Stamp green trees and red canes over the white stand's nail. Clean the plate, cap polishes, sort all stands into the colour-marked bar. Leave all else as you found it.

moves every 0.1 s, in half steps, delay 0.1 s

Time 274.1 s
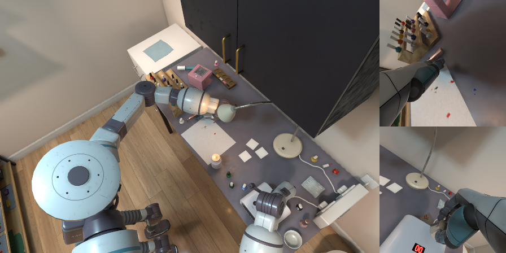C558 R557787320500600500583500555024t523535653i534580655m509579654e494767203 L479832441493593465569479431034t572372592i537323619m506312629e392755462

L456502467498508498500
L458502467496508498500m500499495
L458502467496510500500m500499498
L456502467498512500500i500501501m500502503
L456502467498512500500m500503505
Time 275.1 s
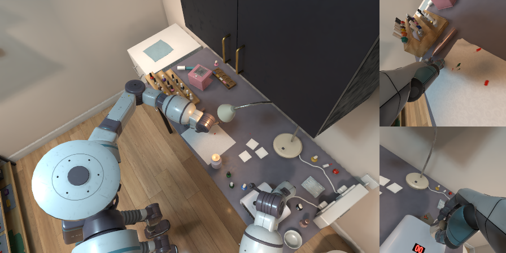C558 R557787320500600500583500555024t523535653i534580655m509579654e494767203 L456833423486594468553479417036t572372592i538322619m506309625e377755466

L456502471496518500500m501500500
L454504471498518500500i500501502
L456504475498518500500
L460502476496516500500
L475502485496510500500m500501501
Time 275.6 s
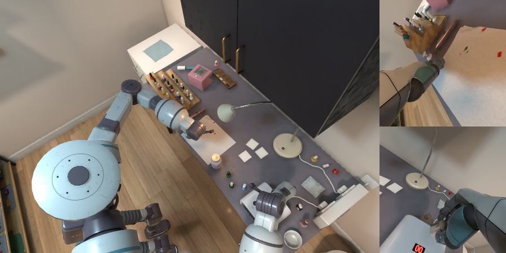C558 R557787320500600500583500555024t522536653i534580655m509580654e494767203 L444833416481594470538479410036t572372592i538322619m507309624e371755467

hold
L498504500i499502502m499502501
Lm499502502
L500500500m500503503
L498486500496500498500i500502502
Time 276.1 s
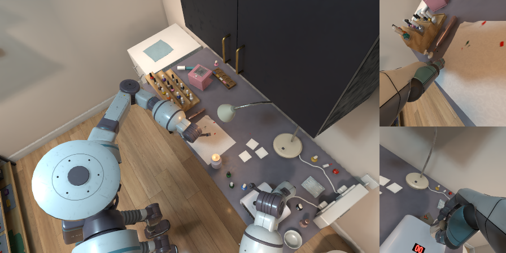C558 R557787320500600500583500555024t522536653i534580655m509580654e494767203 L442833415480593471536479409035t572372592i537322619m506310625e370754467

L496468500496500496500
L488452503493500490500m500499500
L482444505489500487500i500499499m500499499
L480454505489502489500m500499499
L486470503494502492500
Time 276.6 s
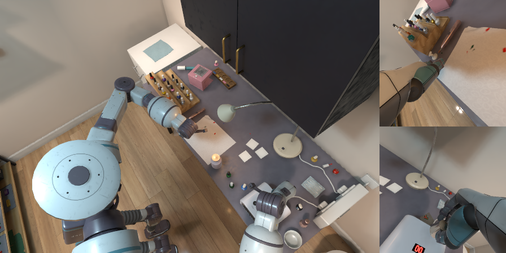C558 R557787320500600500583500555024t522536653i534580655m509580654e494767203 L439822416486593466533472410034t572372592i537323620m506311627e360748470

L488472497498500502500
L485462489503500510500
L483458485507500512500e526488500
L483460483509498511500e534476502
L489472489507498510500e530476502
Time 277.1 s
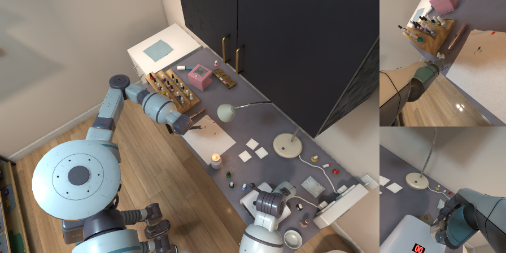C558 R557787320500600500583500555024t522536653i534580655m509580654e494767203 L435813414483593468534475409035t572372592i537323620m506310626e362744470

L496488496
hold
hold
hold
Lt507504502i500503503m500501501
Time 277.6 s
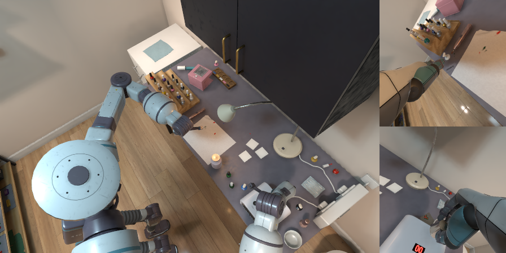C558 R557787321500600500583500555024t522536653i534580655m509580654e494767203 L434811413480593469536478409035t572372592i537323620m506310626e364742470

Lt525529518i499515515m501511510
Lt524564541i498525523m502531522
Lt491596555i497536526m503540523
Lt436609544i498533519m502538516
Lt432579522i499522511m501525508
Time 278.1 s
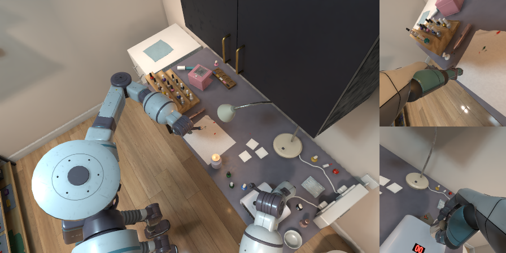C558 R557787320500600500583500555024t522536653i534580655m509580654e494767203 L434811413480593469535478409079t588450642i534356647m509347650e364742470

Lm500517503
Lt485518496
Lt490506498i500501500m500506500
L506496506504504498500i500501500
L513492513510510493500t494498500i500502501m500503500
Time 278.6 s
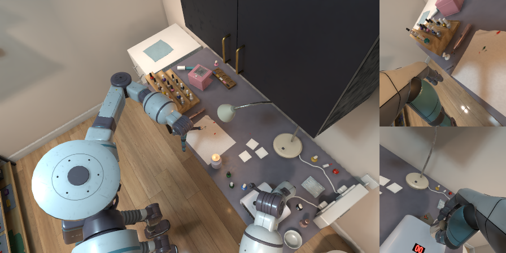C558 R557787320500600500583500555024t522536653i534580655m509580654e494767203 L434811413480593470535478409119t525513652i534372654m509370654e364742470

L518488525515516487500
L522486533521520483500t499497501i500503501m500501500e492486502
L526482538523522481500i500503500m500503500e488484503
L528482538523524479500t500494501i500502500m500502500e480484503
L528484538525524478500t500499500i500499500m500501500
